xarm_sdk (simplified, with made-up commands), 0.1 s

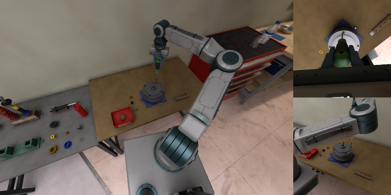R 594 -77 286, 1 1 -100, -54 -84 -1, 31. Base. Head -12 55. Camera -6 135 796, 55 -12 -82, -22 -98 0
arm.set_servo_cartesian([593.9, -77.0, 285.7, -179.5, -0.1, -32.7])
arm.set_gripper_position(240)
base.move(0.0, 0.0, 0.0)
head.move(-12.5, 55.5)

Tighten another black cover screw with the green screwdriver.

arm.set_servo_cartesian([590.0, -81.3, 283.6, -179.8, 0.3, -58.2])
arm.set_gripper_position(167)
head.move(-12.4, 55.5)
